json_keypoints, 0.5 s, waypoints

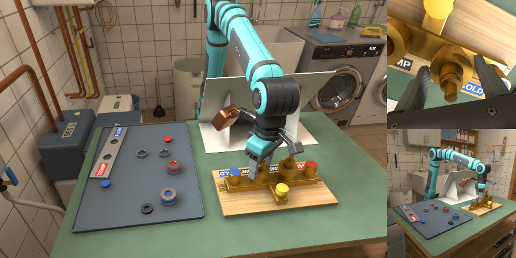R 744 18 914, 0 0 -100, 61 -79 0, 59. Base. Camera 1201 -222 1392, -81 10 -58, 12 99 0
{"arm": {"points": [744.0, 17.3, 1034.0, 719.7, 48.7, 914.2, 767.5, -13.6, 913.9]}, "base": [0.0, 0.0, 0.000]}

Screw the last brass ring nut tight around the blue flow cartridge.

{"arm": {"points": [743.5, 18.8, 1034.5, 705.6, 7.5, 914.6, 781.2, 28.6, 914.4]}, "base": [0.2, -0.2, 0.000]}
